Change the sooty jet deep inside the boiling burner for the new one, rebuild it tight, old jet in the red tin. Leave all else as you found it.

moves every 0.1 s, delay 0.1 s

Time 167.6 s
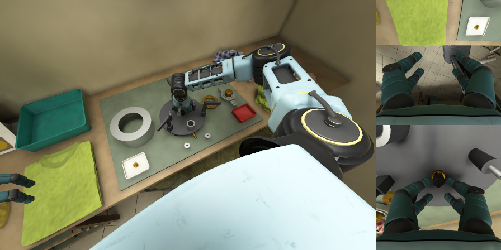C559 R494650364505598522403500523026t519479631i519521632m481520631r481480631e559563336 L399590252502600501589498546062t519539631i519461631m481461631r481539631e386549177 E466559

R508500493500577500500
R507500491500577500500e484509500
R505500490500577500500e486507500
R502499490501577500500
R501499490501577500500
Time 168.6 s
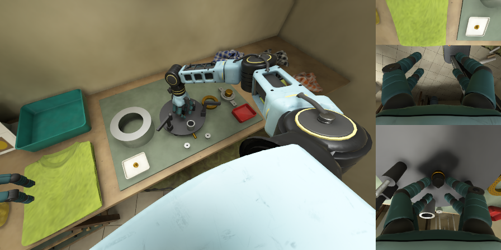C559 R495650357514597483578500563026t519479631i519521632m481520631r481480631e553570336 L399590252502600501589498546062t519539631i519461631m481461631r481539631e386549177 E466559

R497499497500540500500
R499499499500518500500
R500500499
hold
hold
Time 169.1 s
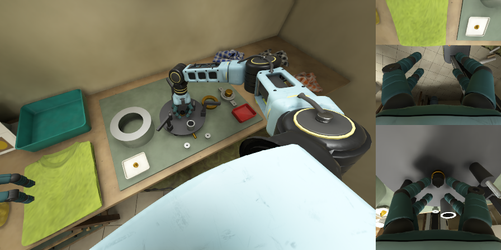C559 R494650356505597478598500521026t519479631i519521632m481520631r481480631e556571335 L399590252502600501589498546062t519539631i519461631m481461631r481539631e386549177 E466559

Rt500505500i500494499m500495500r500505500
hold
Rt500505500i500494500r500505500
Rt500505498i500493498m500494498r500506498
Rt500514494i500479490m500481491r500519491
Rt500522489i500467481m500471483r500529483
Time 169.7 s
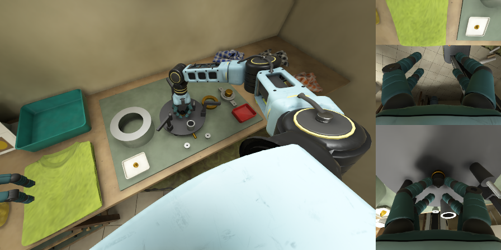C559 R494650356505597478598500522018t519483631i519518632m481515631r481485631e556571335 L399590252502600501589498546062t519539631i519461631m481461631r481539631e386549177 E466559

R501499499500496500500t500520490i500469483m500477487r500523486
R504499501500475500500t500520491i500470484m500482490r500518490
R507499502500452500500m500483491r500517491
R508498504500434500500i500471485e489495502
R508498506500426500500t500518492m500484491e489493503
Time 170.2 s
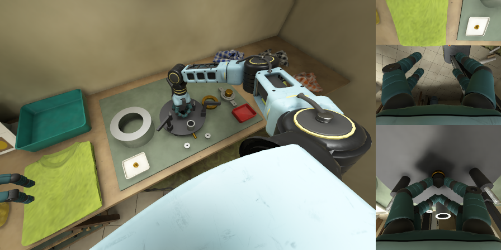C559 R495650356510597480590500543015t519485630i519516631m481505627r481495627e554571335 L399590252502600501589498546062t519539631i519461631m481461631r481539631e386549177 E466559

R506498508500424500500i500472486r500516491e492492503
R504499509500423500500t500517493m500485492e497493502
R502499509500423500500i500473487m500486492r500515492e500493502
R500499510500423500500i500474487r500514492e506492501
R498499509500423500500t499516493e509491501
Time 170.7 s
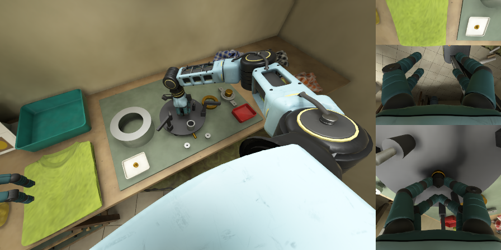C559 R497650360522597499503500600015t519485630i519516631m481506627r481495627e552568336 L399590252502600501589498546062t519539631i519461631m481461631r481539631e386549177 E466559

R496499508500423500500i500475488m500487493r500513493e511491501
R494499507500424500500e514491500
R493499505500424500500i500476488e514492500
R492498503500424500500
R491499501500423500500
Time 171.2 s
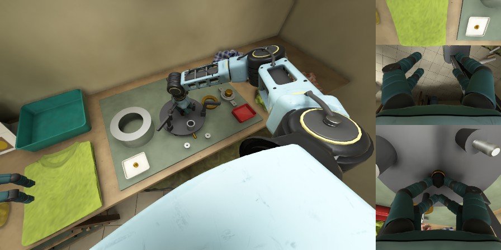C559 R495650364510597520412500547015t518484630i519516631m481506627r481495627e557564337 L399590252502600501589498546062t519539631i519461631m481461631r481539631e386549177 E466559

R491499499500423500500
R491499497500423500500e514493498
R492499495500423500500e512493498
R494499493500423500500e507494499
R495498491500423500500
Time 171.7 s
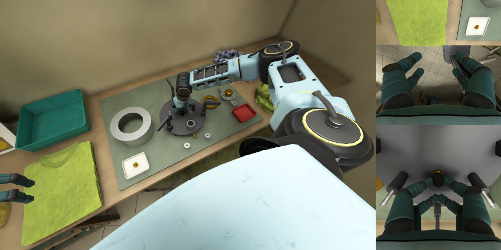C559 R490650363487597518419500442015t518485630i519516631m481506627r481495627e564562336 L399590252502600501589498546062t519539631i519461631m481461631r481539631e386549177 E466559

R497499490500423500500
R499499490501423500500
R501499490501423501500
R503499490500423501500e489504502
R504499491500431500500t500512496i500481492m500491495r500510495e486502503
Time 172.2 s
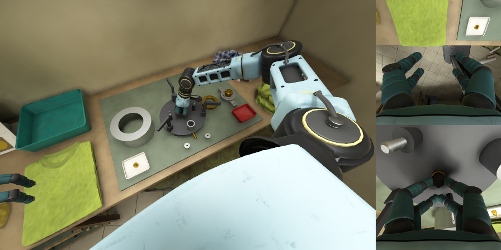C559 R489650359478598497515500401015t518485630i519516631m481506627r481495627e564562335 L399590252502600501589498546062t519539631i519461631m481461631r481539631e386549177 E466559

R502499496500472500500t500504499i500493498m500497499r500503499e492500502
R500499501500519500500t500499500i500501500m500501500r500499500e502498500
R498499506500556500500t500497500i500503500m500503500r500497500
R499499508501571500500t500497500i500503500m500503500r500497500
R500499508501576500500
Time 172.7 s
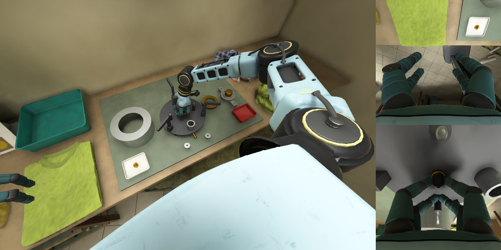C559 R489650358480598491540500408020t518482631i519518631m481508628r481493628e563562336 L399590252502600501589498546062t519539631i519461631m481461631r481539631e386549177 E466559

R502499508501577501500i500501500m500506501r500494501e502497500
R503499508500577501500m500508502r500492502e497499501
R505499508500577501500m500508503r500491503e493500502
R507500506500577501500t500499500m500507502r500493502e490503502
R508500504501577501500e488506502
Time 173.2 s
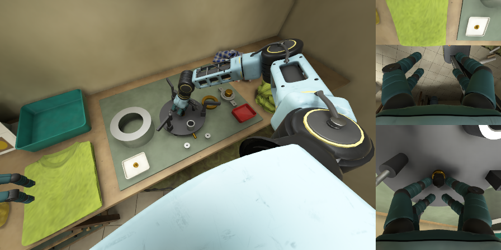C559 R490650363483598514436500423023t518480631i519520631m481516629r481485630e564561336 L399590252502600501589498546062t519539631i519461631m481461631r481539631e386549177 E466559

R510499502501577500500m500503501r500497501e485507502
R510499500500577500500e481506503
R510499498500578500500
R509499496500577500500
R509499494501577500500
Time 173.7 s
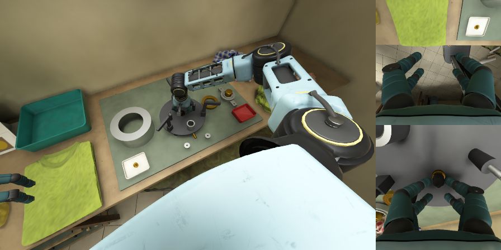C559 R494650364505598521403500523024t518480631i519520631m481520631r481480631e558563336 L399590252502600501589498546062t519539631i519461631m481461631r481539631e386549177 E466559

R508500493501577500500e484509500
R506500491501577500500e485508500
R504500490500577500500e489508499
R501499490500577500500e491508499
R500499490500577500500e494508499
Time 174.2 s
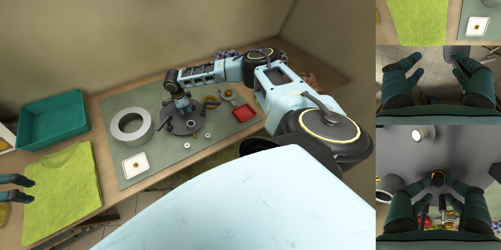C559 R497650361522597505478500598024t518480631i519520631m481520631r481480631e553567336 L399590252502600501589498546062t519539631i519461631m481461631r481539631e386549177 E466559

R498500490500577500500e500507498
R496500491500576500500e503507498
R494499493500576500500e509506497
R494499494500572500500e510505498
R495499496500552500500
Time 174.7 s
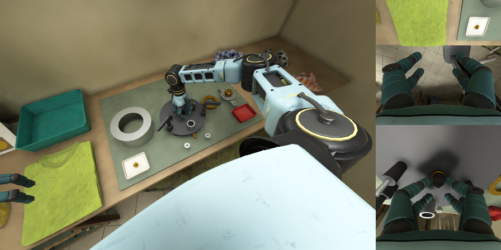C559 R495650357514597483578500563024t518480631i519520631m481520631r481480631e553570336 L399590252502600501589498546062t519539631i519461631m481461631r481539631e386549177 E466559

R498500498500529500500
hold
hold
hold
hold
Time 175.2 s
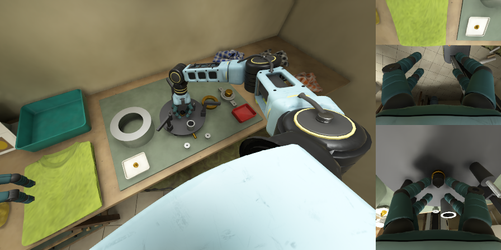C559 R494650356505597478598500521024t518480631i519520631m481520631r481480631e556570335 L399590252502600501589498546062t519539631i519461631m481461631r481539631e386549177 E466559

Rt500504500i500495500m500495500r500505500
R501499499
Rt500504500i500495500m500495500r500505500
Rt500503499i500493498m500494498r500506498
Rt500513495i500479490m500481491r500520491
Rt500521490i500467481m500470483r500530482
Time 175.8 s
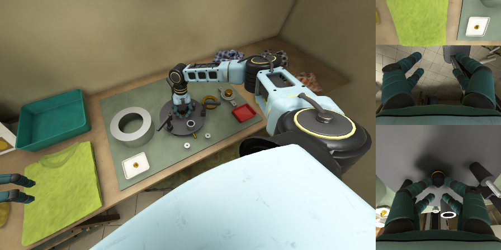C559 R494650356505597478598500521018t518483631i519517632m481515631r481485631e556570335 L399590252502600501589498546062t519539631i519461631m481461631r481539631e386549177 E466559

R502499500500486500500t500521490i500467481
R505499501500463500500i500468482m500480488r500520487
R507499503500441500500t500520491i500470483m500481489r500519489
R507498505500429500500t500519492i500471484m500482490r500518490e489495502
R506498507500424500500i500471485m500483490e490493503
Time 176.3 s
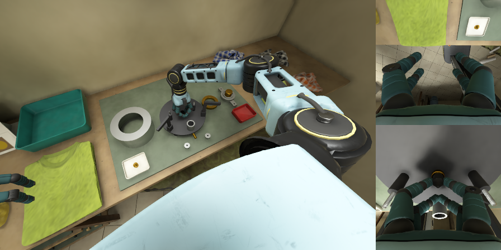C559 R495650356512597481586500552014t518484630i519515631m481505627r481495627e554570335 L399590252502600501589498546062t519539631i519461631m481461631r481539631e386549177 E466559

R505499508500423500500t500518492i500472485r500517490e494491503
R503499509500423500500i500472486m500484491e498492502
R501499509500423500500t500517493i500473486m500485492r500516491e502491502
R499498509500423500500
R497499508500423500500i500474487r500515492
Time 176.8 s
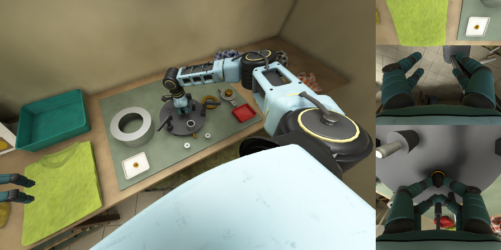C559 R497650360522597502492500600014t518484630i519515631m481505627r481495627e552567336 L399590252502600501589498546062t519539631i519461631m481461631r481539631e386549177 E466559

R495499507500424500500t500516493m500485492
R494499505500424500500i500475487m500486492e514492500
R492499504500423500500i500475488r500514492e516492499
R492499502500423500500e516491499
R491499500500423500500e517492498
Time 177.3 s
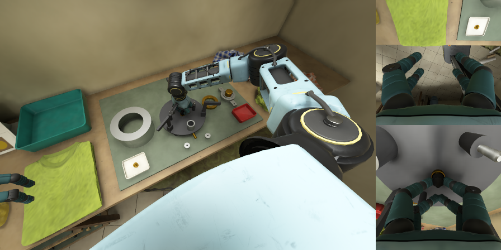C559 R494650364508597521407500537014t518484630i519515631m481506627r481495627e558564336 L399590252502600501589498546062t519539631i519461631m481461631r481539631e386549177 E466559

R492499498500423500500e515492498
R492499495500423500500
R493499494500423500500
R495499492500423500500
R496499491500423500500t500515494m500487493
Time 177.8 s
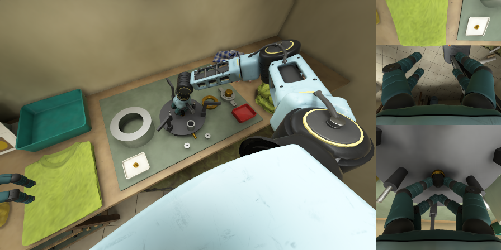C559 R490650363485598516426500433014t518484630i519515631m481506627r481495627e564561335 L399590252502600501589498546062t519539631i519461631m481461631r481539631e386549177 E466559

R498499490501423500500
R500499490500423500500e495501501
R503499490500423500500e491502502
R505499491500423500500e486502503
R504499494500449501500t500508498i500487495m500493497r500507497
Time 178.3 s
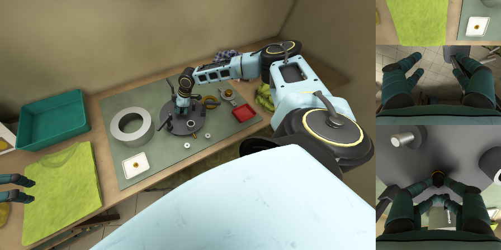C559 R489650359479598494527500404014t518484630i519515631m481506627r481495627e564562336 L399590252502600501589498546062t519539631i519461631m481461631r481539631e386549177 E466559

R501499499500496501500t501500500i500499500m500501500r500501500
R499499504500540500500t500498500i500502500m500502500r500498500
R498499507500566500500t500496500i500504500m500504500r500496500
R499499508500575500500e507495499
R500499509501577500500e503494500
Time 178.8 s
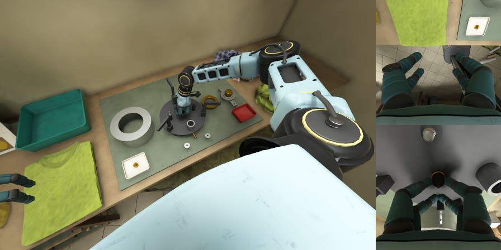C559 R489650359479598493530500405020t519482631i519518631m481508628r481492628e564562335 L399590252502600501589498546062t519539631i519461631m481461631r481539631e386549177 E466559

R502499508501577500500t500501500m500504501r500495501e499495501
R504499508500577501500t500501500m500507502r500492502e496501501
R506499507500577501500t500500501m500508502r500492502e492501502
R508499505500577501500t500499500m500507502r500493502
R509500503501577500500t500499500
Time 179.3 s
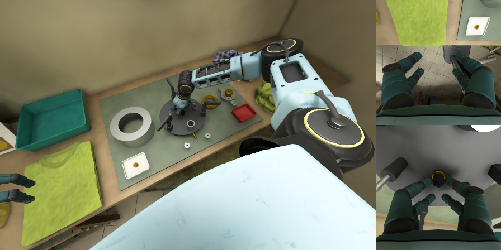C559 R490649363485598516428500430023t519481631i519520631m481515629r481485629e564561336 L399590252502600501589498546062t519539631i519461631m481461631r481539631e386549177 E466559

R510500501501577500500m500503501r500497501
R510500499501577500500
R510499498500578500500e481507502
R509499495500578500500e480505502
R508499493500577500500
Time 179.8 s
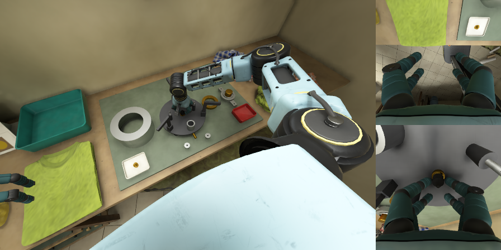C559 R494650364508597521406500534024t519480631i519520631m481520631r481480631e558564336 L399590252502600501589498546062t519539631i519461631m481461631r481539631e386549177 E466559

R507499492501577500500
R505500490501577500500
R503500490500577500500e490509499
R501500489500576500500e493507499
R499499490500576500500e497506499
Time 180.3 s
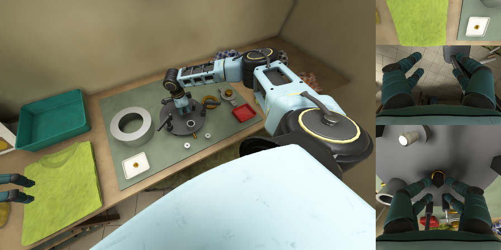C559 R497650360522597502489500599024t519480631i519520631m481520631r481480631e552567336 L399590252502600501589498546062t519539631i519461631m481461631r481539631e386549177 E466559

R497499491500576500500e502507498
R495499492500577500500e506506498
R493499493500577500500e509505498
R494500495500564500500
R497500498500540500500
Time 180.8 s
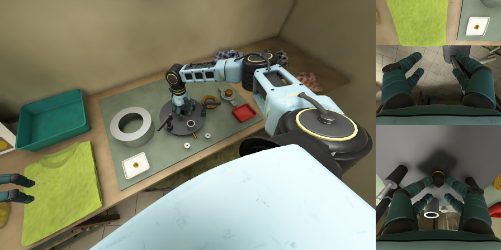C559 R495649356512597481584500554024t519480631i519520631m481520631r481480631e554569336 L399590252502600501589498546062t519539631i519461631m481461631r481539631e386549177 E466559

hold
hold
hold
hold
R501499499t500504500i500494499m500496500r500505500
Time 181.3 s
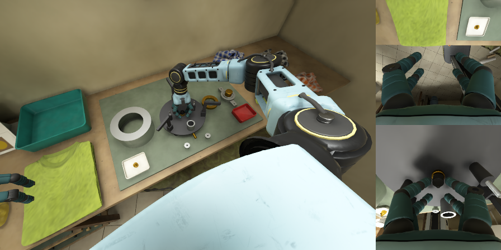C559 R494649356505597478598500521024t519480631i519520631m481520631r481480631e556570335 L399590252502600501589498546062t519539631i519461631m481461631r481539631e386549177 E466559

hold
Rt500504500i500495500m500496500
Rt500501500i500499500m500500501r500501500
Rt500510496i500485494m500487495r500514494
Rt500519491i500471485m500474486r500527486
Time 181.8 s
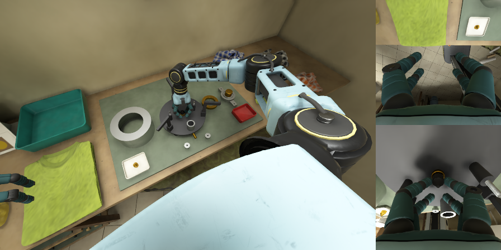C559 R494649356505597478598500522019t519482631i519517632m481516631r481485631e556570335 L399590252502600501589498546062t519539631i519461631m481461631r481539631e386549177 E466559

R501499499500496500500t500524488i500464478m500468480r500531480
R503499501500476500500t500522489i500467480m500478486r500521486
R506499502500452500500t500522490i500467481r500520488
R507499504500433500500t500521490m500479488
R507498506500426500500m500480488r500519488e488492503
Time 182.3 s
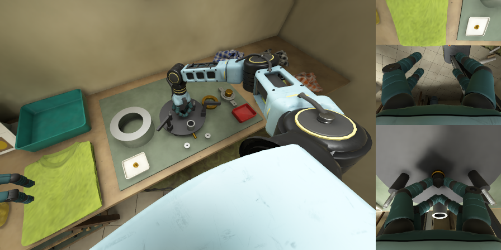C559 R495650356512597481586500552014t519485630i519515631m481506627r481496626e554570335 L399590252502600501589498546062t519539631i519461631m481461631r481539631e386549177 E466559

R506498507500424500500i500468482r500519488
R504498509500423500500t500520491i500469483m500481489r500518489
R502498509500423500500
R500499509500423500500
R498499508500423500500e509491501
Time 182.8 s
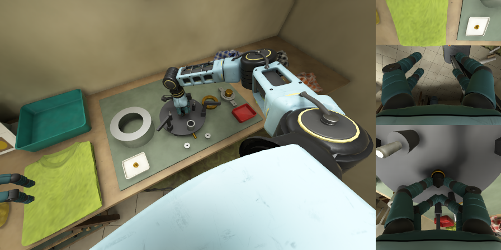C559 R497650360523597502492500600014t519484630i519515631m481506627r481496626e552567336 L399590252502600501589498546062t519539631i519461631m481461631r481539631e386549177 E466559

R496499508500423500500t500519492i500470484m500482490r500517490e511489501
R494499506500423500500i500471484m500483490e512489501
R493499505500424500500
R492499503499424500500t499518492r500516490
R491499501500423500500
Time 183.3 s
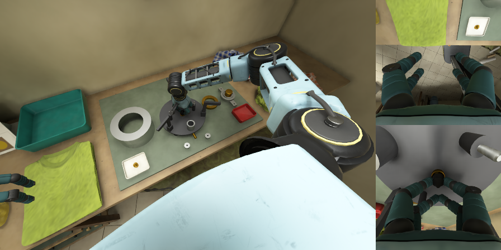C559 R494650364508597521407500537014t519484630i519515631m481506627r481496627e557564337 L399590252502600501588498546062t519539631i519461631m481461631r481539631e386549177 E466559

R491499498500423500500i500472485m500484491r500516491e516492498
R492498496500423500500e514492498
R493499495500423500500e512493498
R494499493500423500500e507496499
R496499492500423500500
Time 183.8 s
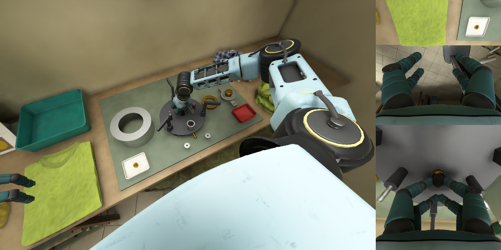C559 R490650363485598516426500433014t518484630i519515631m481506627r481496627e564561336 L399590252502600501589498546062t519539631i519461631m481461631r481539631e386549177 E466559

R497499491501423500500
R499498490501423500500
R501498490500423500500
R503499490500423500500t500517493r500515491e489503502
R504499492500431500500t500513495i500479490m500488494r500511494e485504503
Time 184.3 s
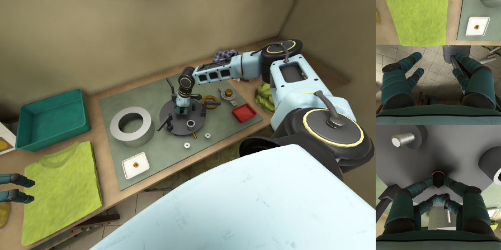C559 R489649359479598494526500404014t518484630i519515631m481506627r481496627e564561335 L399590252502600501589498546062t519539631i519461631m481461631r481539631e386549177 E466559

R502499497500472501500t500505498i500492497m500496498r500504498e492501502
R500499502500519500500t500499500i500501500m500501500r500499500
R498499506500556500500t500497500i500503500m500503500r500497500
R499499508500571500500t500496500m500503500r500497500
R500499508500576501500t500498500e507494499
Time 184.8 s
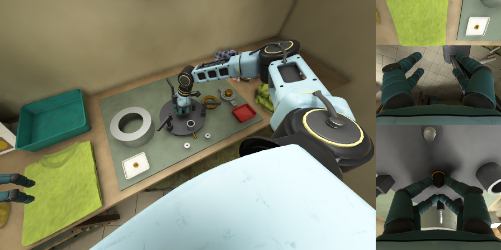C559 R489649359479598493530500405021t518482630i519519631m481509628r481493627e563561336 L399590252502600501589498546062t519539631i519461631m481461631r481539631e386549177 E466559

R502499508500577501500t500501500
R503499507500577500500t500501500i500501500m500504501r500496501
R505499507500577500500m500504501r500494501
R507499506501577500500m500504501r500494501
R508499505501577500500t500499501m500505502r500494502e485504503
